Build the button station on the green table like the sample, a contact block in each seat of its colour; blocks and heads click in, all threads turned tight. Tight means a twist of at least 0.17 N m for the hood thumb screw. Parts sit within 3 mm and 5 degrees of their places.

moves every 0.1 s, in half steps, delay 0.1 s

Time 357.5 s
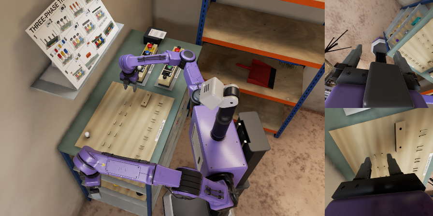C554 R456825517501600500594500466046e535786541 L439775356500600500489500599094e521729340

R385518364
R385516364501498502500
R386518366e372512400
R386518366
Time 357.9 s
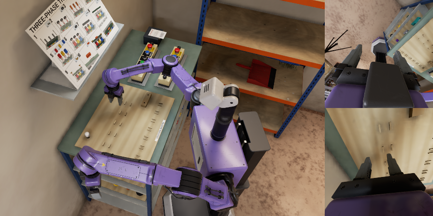C554 R437828495501600500594499466046e511787531 L439775356500600500489500599094e522729340

R386518366
R386520366
R393520374e414504350
R403524385
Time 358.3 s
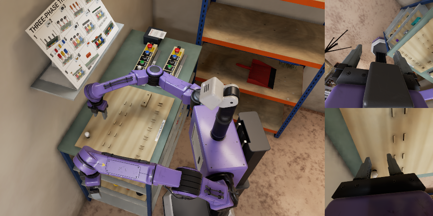C554 R417831473501600500594499466046e491788511 L439775356500600500489500599094e522729340

R424526410
R444528435
R467520465
hold
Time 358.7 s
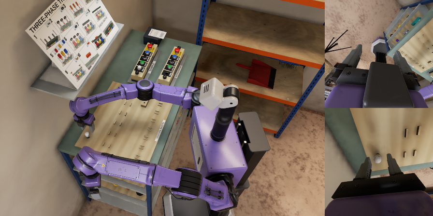C554 R403836456501600500594499466046e481789487 L439776356500600500489500599094e521729340

hold
hold
hold
hold
